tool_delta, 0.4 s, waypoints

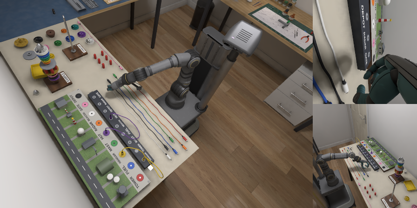R -138 936 701, -43 75 51, -77 -1 -64, 8, tips 15 25 91, 15 54 92, 5 37 62. Base. Camera 987, 11 84 53, 99 -13 0

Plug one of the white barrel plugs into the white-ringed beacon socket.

R507504555500499499499t500500500i500500500m500500500
